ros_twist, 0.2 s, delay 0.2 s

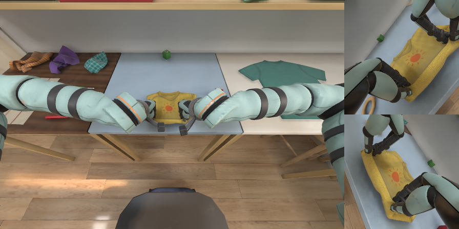R 465 -45 60, 0 0 -100, 91 41 0, 0, tips 13 29 105, 18 42 105, 5 39 106. L 465 77 61, 1 0 -100, -99 13 -1, 0, tips 13 -31 104, 18 -42 105, 4 -39 105. Base. Head 0 40. Camera 230 0 448, 54 0 -84, 0 -100 0

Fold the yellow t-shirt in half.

right_twist: {linear: {x: 0.020, y: 0.005, z: 0.068}, angular: {x: 0.00, y: 0.00, z: 0.00}}
right_gripper: {position: 0.000}
right_thumb: {thumb_x: 0.000, thumb_y: 0.000, thumb_z: 0.000}
right_index: {index_x: 0.000, index_y: 0.000, index_z: 0.000}
right_middle: {middle_x: 0.000, middle_y: 0.000, middle_z: 0.000}
left_twist: {linear: {x: 0.019, y: 0.007, z: 0.068}, angular: {x: 0.00, y: 0.00, z: 0.00}}
left_gripper: {position: 0.000}
left_thumb: {thumb_x: 0.000, thumb_y: 0.000, thumb_z: 0.000}
left_index: {index_x: 0.000, index_y: 0.000, index_z: 0.000}
left_middle: {middle_x: 0.000, middle_y: 0.000, middle_z: 0.000}
cmd_vel: {linear: {x: 0.000, y: 0.000}, angular: {z: 0.00}}
head: {pan: 0.00, tilt: 0.00}
